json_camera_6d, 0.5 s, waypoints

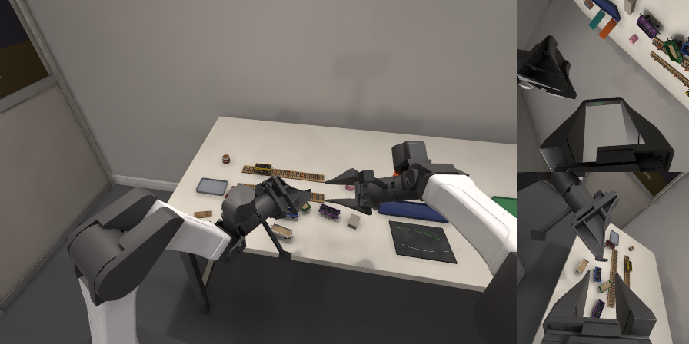R 177 48 643, -72 17 67, 8 -94 33, 44. L 112 71 685, 72 -48 51, -44 26 86, 61. Camera 714, 0 -75 -66
{"right": {"position": [0.177, 0.048, 0.643], "rotation": [-0.684, -0.294, -0.667, 0.083, -0.940, 0.330], "gripper": 0.044}, "left": {"position": [0.112, 0.071, 0.685], "rotation": [0.542, 0.840, 0.024, -0.440, 0.259, 0.860], "gripper": 0.061}}

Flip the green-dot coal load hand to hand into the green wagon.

{"right": {"position": [0.143, 0.062, 0.679], "rotation": [-0.686, -0.321, -0.652, 0.105, -0.932, 0.348], "gripper": 0.044}, "left": {"position": [0.112, 0.071, 0.685], "rotation": [0.542, 0.840, 0.024, -0.440, 0.259, 0.860], "gripper": 0.057}}
